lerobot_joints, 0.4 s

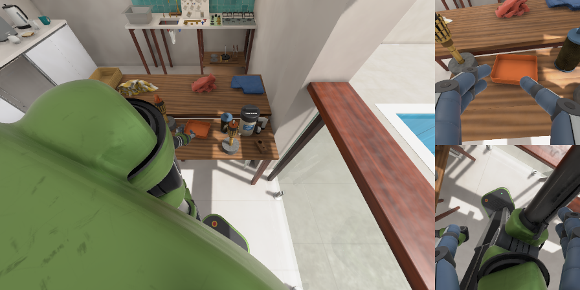R joints 51 98 131 -37 106 37, 204 -264 1593, 7 -2 -100, -32 -95 0, 126, tips 0 -75 146, 12 74 147, -12 74 147. L joints 64 -12 113 57 -79 31, 401 557 1004, 67 55 -49, 55 -82 -18, 42, tips 0 26 145, 12 -31 150, -12 -36 149. Torso joints 730. Base. Head 40 57. Camera 86 44 1722, 42 35 -84, 64 -77 0
{"right_j1.pos": 51.4, "right_j2.pos": 98.2, "right_j3.pos": 130.7, "right_j4.pos": -36.6, "right_j5.pos": 106.0, "right_j6.pos": 37.2, "right_grip.pos": 100, "right_thumb_x.pos": 0.0, "right_thumb_y.pos": -74.8, "right_thumb_z.pos": 145.6, "right_index_x.pos": 11.5, "right_index_y.pos": 73.6, "right_index_z.pos": 146.7, "right_middle_x.pos": -11.5, "right_middle_y.pos": 73.6, "right_middle_z.pos": 146.7, "left_j1.pos": 64.3, "left_j2.pos": -12.3, "left_j3.pos": 113.2, "left_j4.pos": 57.2, "left_j5.pos": -79.3, "left_j6.pos": 31.0, "left_grip.pos": 33, "left_thumb_x.pos": 0.0, "left_thumb_y.pos": 25.6, "left_thumb_z.pos": 145.4, "left_index_x.pos": 11.5, "left_index_y.pos": -30.6, "left_index_z.pos": 150.0, "left_middle_x.pos": -11.5, "left_middle_y.pos": -35.9, "left_middle_z.pos": 149.5, "t1.pos": 729.7, "forward.pos": 0.0, "left.pos": 0.0, "turn_left.pos": 0.0, "pan.pos": 39.6, "tilt.pos": 57.2}

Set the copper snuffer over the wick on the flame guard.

{"right_j1.pos": 51.4, "right_j2.pos": 98.2, "right_j3.pos": 130.7, "right_j4.pos": -36.6, "right_j5.pos": 106.0, "right_j6.pos": 37.3, "right_grip.pos": 100, "right_thumb_x.pos": 0.0, "right_thumb_y.pos": -74.8, "right_thumb_z.pos": 145.6, "right_index_x.pos": 11.5, "right_index_y.pos": 73.6, "right_index_z.pos": 146.8, "right_middle_x.pos": -11.5, "right_middle_y.pos": 73.6, "right_middle_z.pos": 146.7, "left_j1.pos": 74.1, "left_j2.pos": -8.6, "left_j3.pos": 103.4, "left_j4.pos": 55.3, "left_j5.pos": -74.9, "left_j6.pos": 40.0, "left_grip.pos": 35, "left_thumb_x.pos": 0.0, "left_thumb_y.pos": 25.7, "left_thumb_z.pos": 145.4, "left_index_x.pos": 11.5, "left_index_y.pos": -33.3, "left_index_z.pos": 150.0, "left_middle_x.pos": -11.5, "left_middle_y.pos": -38.6, "left_middle_z.pos": 149.5, "t1.pos": 729.7, "forward.pos": -0.1, "left.pos": 0.1, "turn_left.pos": 0.0, "pan.pos": 39.6, "tilt.pos": 57.2}
